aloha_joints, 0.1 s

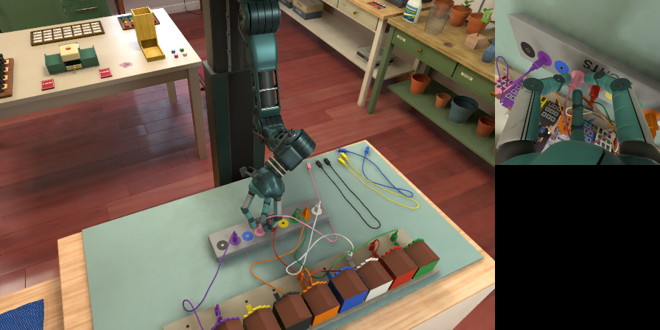R joints 7 16 109 -55 -98 -101, 503 -178 913, 33 -29 -90, 21 95 -23, 25, tips 0 -21 153, 18 11 152, -18 10 153. Torso joints 664. Base. Camera 1028 -444 1708, -66 28 -70, 39 92 0
[0.122, 0.288, 1.903, -0.959, -1.710, -1.762, 0.17, 0.000, -0.021, 0.153, 0.018, 0.011, 0.152, -0.018, 0.010, 0.153, 0.664, 0.000, 0.000, 0.000]

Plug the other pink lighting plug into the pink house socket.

[0.120, 0.290, 1.909, -0.963, -1.719, -1.767, 0.17, 0.000, -0.020, 0.153, 0.019, 0.011, 0.153, -0.018, 0.010, 0.153, 0.664, 0.000, 0.000, 0.000]
